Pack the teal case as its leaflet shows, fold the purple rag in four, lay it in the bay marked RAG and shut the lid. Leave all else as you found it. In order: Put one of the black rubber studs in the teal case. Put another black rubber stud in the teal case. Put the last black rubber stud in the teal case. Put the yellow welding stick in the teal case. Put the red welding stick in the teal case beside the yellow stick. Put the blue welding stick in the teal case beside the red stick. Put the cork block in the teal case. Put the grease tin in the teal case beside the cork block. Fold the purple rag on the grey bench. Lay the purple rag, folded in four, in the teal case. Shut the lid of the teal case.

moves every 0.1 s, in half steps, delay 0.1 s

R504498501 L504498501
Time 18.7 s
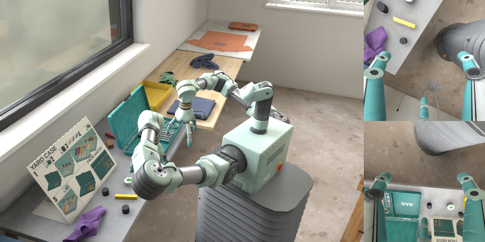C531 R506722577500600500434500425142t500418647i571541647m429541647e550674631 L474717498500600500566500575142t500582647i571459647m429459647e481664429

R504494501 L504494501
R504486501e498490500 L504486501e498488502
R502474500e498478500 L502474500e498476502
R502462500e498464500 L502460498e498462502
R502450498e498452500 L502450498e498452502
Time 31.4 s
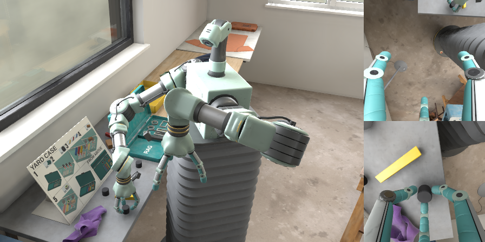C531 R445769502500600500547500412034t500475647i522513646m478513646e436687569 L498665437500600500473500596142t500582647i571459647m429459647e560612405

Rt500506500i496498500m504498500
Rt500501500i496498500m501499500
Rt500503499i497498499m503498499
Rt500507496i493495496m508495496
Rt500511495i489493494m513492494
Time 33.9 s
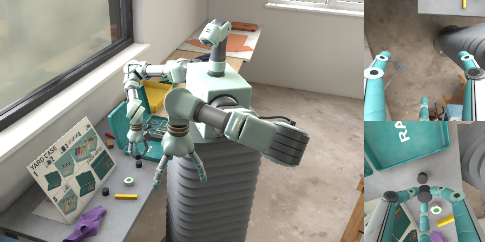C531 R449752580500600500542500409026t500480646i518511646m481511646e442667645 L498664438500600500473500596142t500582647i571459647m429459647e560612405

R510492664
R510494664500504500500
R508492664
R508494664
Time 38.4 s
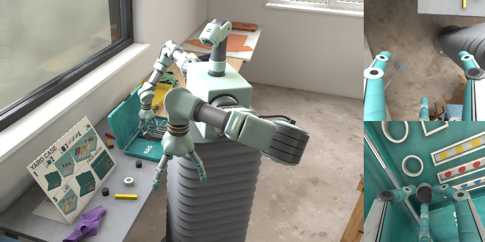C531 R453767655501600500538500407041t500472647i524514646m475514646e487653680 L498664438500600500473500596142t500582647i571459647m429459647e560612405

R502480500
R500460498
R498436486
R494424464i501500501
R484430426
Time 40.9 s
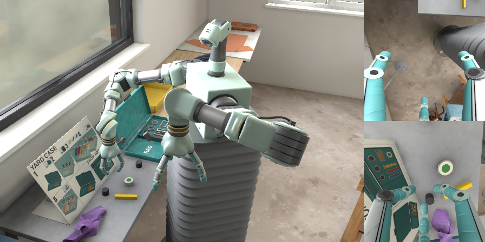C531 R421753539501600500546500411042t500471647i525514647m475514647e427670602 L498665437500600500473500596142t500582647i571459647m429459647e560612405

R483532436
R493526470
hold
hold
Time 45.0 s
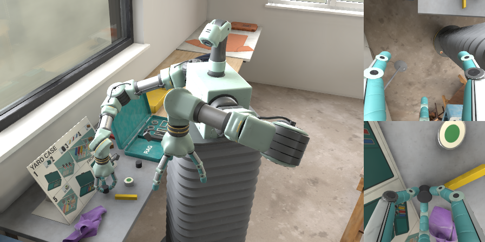C531 R418762530500600500547500412026t500480646i518510646m481511646e428676594 L498665437500600500473500596142t500582647i571459647m429459647e560612405

R528434596
R538456630
R543472650500504498500e519468639
R544484654
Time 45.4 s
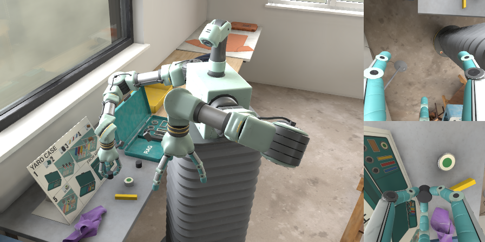C531 R422754544499600500546500411026t500480646i518510646m481511646e427671607 L498665437500600500473500596142t500582647i571459647m429459647e560612405

R544490654500504500500
R545494652
R547496652500504500500
R546496654
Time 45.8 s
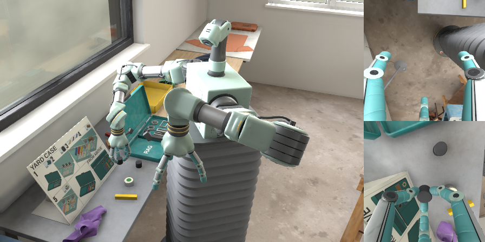C531 R430753572499600500544500410026t500480646i518510646m481511646e437666637 L498665438500600500473500596142t500582647i571459647m429459647e560612405

R546496654502504498500e583472628
R544496654e593468622
R544496654e602464615
R543494653500502500500e615466609
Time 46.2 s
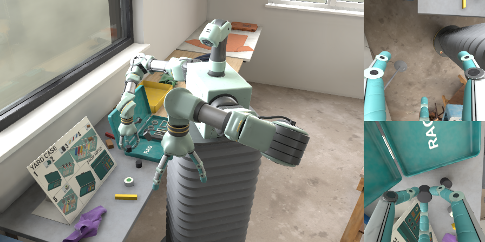C531 R437752597500600501543500410026t500480646i518510646m481511646e452661658 L498664438500600500473500596142t500582647i571459647m429459647e560612405

R545494652500504500500e624464603
R545494652e628462591
R545494652
R545492652502504500500
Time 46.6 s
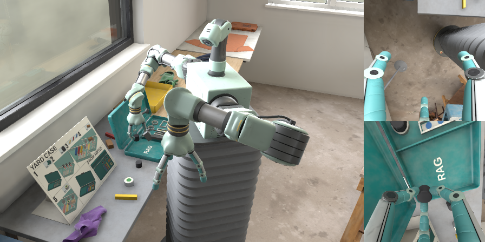C531 R443752619500600500541500409026t500480646i518510646m481511646e468657671 L498664438500600500473500596142t500582647i571459647m429459647e560612405

R543492651
R544494654
R544496654500502500500
R543502650
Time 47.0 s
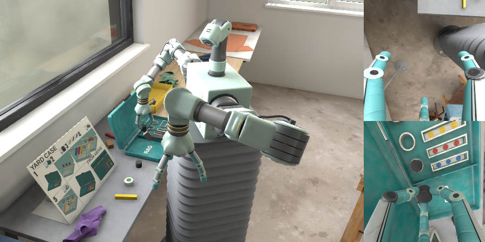C531 R450751644500600501540501408026t500480646i518510646m481511646e489651681 L498664438500600500473500596142t500582647i571459647m429459647e560612405

R540508643500502500500e580478516
R534518622e551490509
R525528590
R517528552502502500500
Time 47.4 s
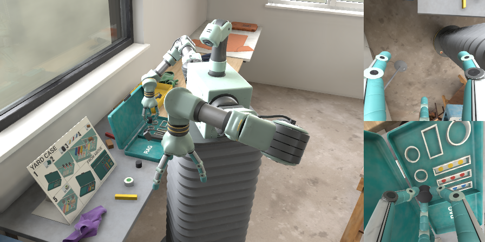C531 R457754668500600500539500408026t500480646i518510646m481511646e505646684 L498664438500600500473500596142t500582647i571459647m429459647e560612405

R508520524
R505508507
hold
R502496498500500500500
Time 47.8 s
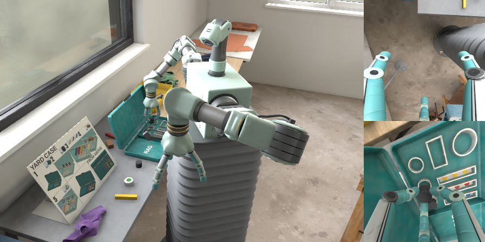C531 R458757672500600501538501408026t500480646i518510646m481511646e504647684 L498664438500600500473500596142t500582647i571459647m429459647e560611405

hold
hold
R501516496
R499534494502500500500
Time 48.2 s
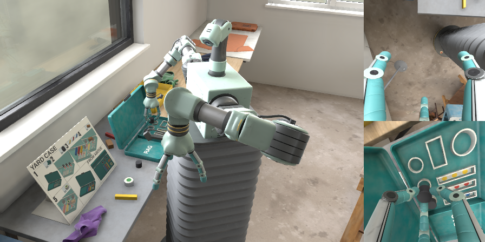C531 R458757671500600501538501408026t500480646i518510646m481511646e504647684 L498664438500600500473500596142t500582647i571459647m429459647e560612405

R499546494
R501542496
R502536498
R504532499
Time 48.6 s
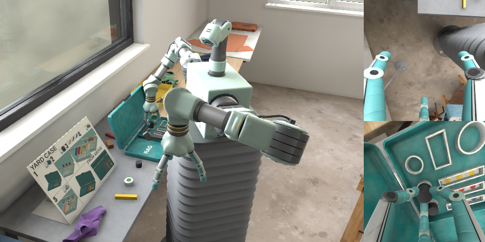C531 R457764671500600502538501408026t500480646i518510646m481511646e497649683 L498664438500600500473500596142t500582647i571459647m429459647e560612405

R504522501
hold
hold
hold
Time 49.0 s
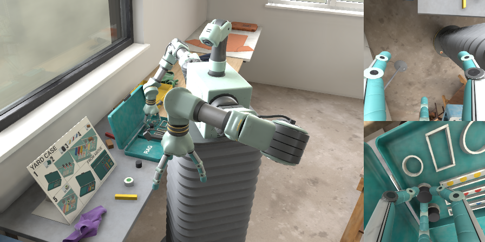C531 R458768671500600502538501408026t500480646i518510646m481510646e495650682 L498664438500600500473500596142t500582647i571459647m429459647e560612405

Rt500507497i491495496m510495496
Rt500502499i497498499m503498499
Rt500499500i501500500m499500500
Rt500498500i502501500m499501500
Rt500497500i503502500m498502500
Rt500496500i504502500m497502500
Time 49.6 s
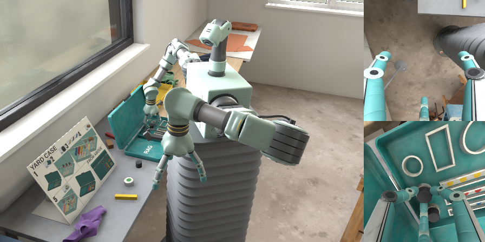C531 R458768671500600502538501408030t500478646i519511647m478511647e495650682 L498664438500600500473500596142t500582647i571459647m429459647e560612405

Rt500495500i505503500m496503499
Rt500496500
Rm499502500
hold
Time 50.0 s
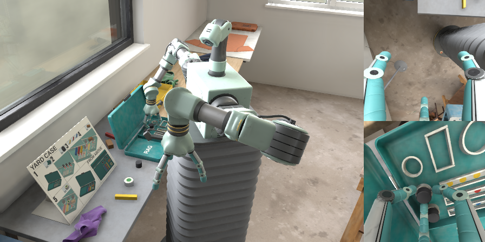C531 R458768671500600502538501408040t500472646i524514647m475514646e495650682 L498664438500600500473500596142t500582647i571459647m429459647e560612405

R500494498t500499500
R500476498
R501454496
R499430480
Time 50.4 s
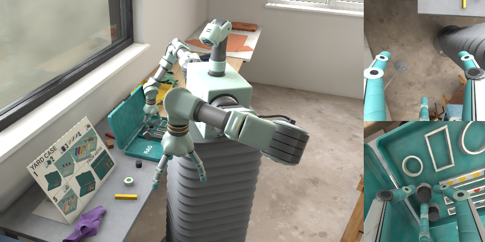C531 R458766671500600502538501408042t500471646i525514647m475515647e495650682 L498664438500600500473500596142t500582647i571459647m429459647e560612405

R498418455500502500500
R495430412498504498500
R491452375496508497500
R488478346496508497500
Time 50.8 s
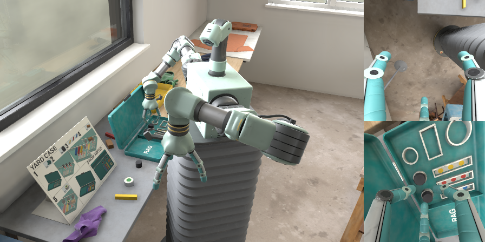C531 R457754662501600501537501407042t500471646i525514647m475515647e502647684 L498664438500600500473500596142t500582647i571459647m429459647e560612405

R486492335496510497500
R486498333496510497500
R486498333494510497500
R488496334494508497500
